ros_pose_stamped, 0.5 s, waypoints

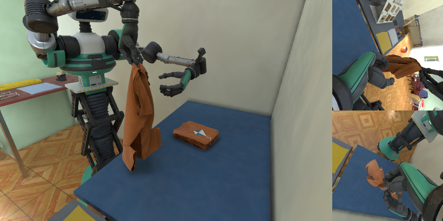R 549 -59 485, 58 6 -82, -81 -7 -58, 0, tips 16 41 124, 22 53 127, 4 45 125, -12 47 122, -27 49 109. L 589 46 398, -62 -78 -1, -65 50 57, 39, tips 15 -20 124, 21 -74 125, 4 -74 125, -12 -75 122, -27 -77 109. Base. Camera 1094 -450 585, -64 65 -41, 71 70 1
right_pose: {position: {x: 0.5491, y: -0.0587, z: 0.4855}, orientation: {x: -0.703, y: 0.643, z: -0.204, w: 0.225}}
right_gripper: {position: 0.0000}
right_thumb: {thumb_x: 0.0163, thumb_y: 0.0408, thumb_z: 0.1244}
right_index: {index_x: 0.0224, index_y: 0.0531, index_z: 0.1265}
right_middle: {middle_x: 0.0045, middle_y: 0.0454, middle_z: 0.1248}
right_ring: {ring_x: -0.0125, ring_y: 0.0469, ring_z: 0.1220}
right_little: {little_x: -0.0272, little_y: 0.0493, little_z: 0.1092}
left_pose: {position: {x: 0.5889, y: 0.0461, z: 0.3982}, orientation: {x: 0.487, y: -0.517, z: 0.102, w: 0.696}}
left_gripper: {position: 0.0390}
left_thumb: {thumb_x: 0.0149, thumb_y: -0.0201, thumb_z: 0.1243}
left_index: {index_x: 0.0210, index_y: -0.0740, index_z: 0.1253}
left_middle: {middle_x: 0.0042, middle_y: -0.0741, middle_z: 0.1250}
left_ring: {ring_x: -0.0123, ring_y: -0.0751, ring_z: 0.1217}
left_little: {little_x: -0.0273, little_y: -0.0771, little_z: 0.1093}
base: {forward: 0.0000, left: 0.0000, turn_left: 0.000}

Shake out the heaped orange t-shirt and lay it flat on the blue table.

right_pose: {position: {x: 0.5488, y: -0.0588, z: 0.4857}, orientation: {x: -0.703, y: 0.643, z: -0.204, w: 0.225}}
right_thumb: {thumb_x: 0.0227, thumb_y: 0.0855, thumb_z: 0.0950}
right_index: {index_x: 0.0173, index_y: 0.0226, index_z: 0.1106}
right_middle: {middle_x: 0.0053, middle_y: 0.0339, middle_z: 0.1174}
right_ring: {ring_x: -0.0125, ring_y: 0.0468, ring_z: 0.1221}
right_little: {little_x: -0.0271, little_y: 0.0492, little_z: 0.1092}
left_pose: {position: {x: 0.5759, y: 0.0256, z: 0.3970}, orientation: {x: 0.487, y: -0.517, z: 0.102, w: 0.696}}
left_gripper: {position: 0.0389}
left_thumb: {thumb_x: 0.0149, thumb_y: -0.0198, thumb_z: 0.1244}
left_index: {index_x: 0.0210, index_y: -0.0743, index_z: 0.1252}
left_middle: {middle_x: 0.0041, middle_y: -0.0744, middle_z: 0.1248}
left_ring: {ring_x: -0.0124, ring_y: -0.0753, ring_z: 0.1217}
left_little: {little_x: -0.0272, little_y: -0.0770, little_z: 0.1093}
